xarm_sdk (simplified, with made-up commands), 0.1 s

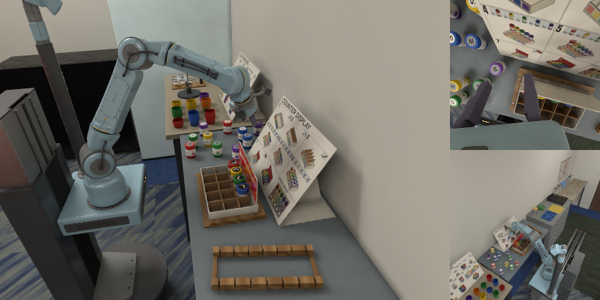R 633 -38 219, 38 18 -91, 44 -90 1, 53. Base. Camera 388 -971 694, 12 84 -52, 98 -17 -4
arm.set_servo_cartesian([632.9, -38.0, 219.5, 179.4, -24.6, 26.4])
arm.set_gripper_position(631)
base.move(0.0, 0.0, 0.0)

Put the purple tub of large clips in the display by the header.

arm.set_servo_cartesian([649.7, 10.0, 199.1, 179.3, -24.8, 23.9])
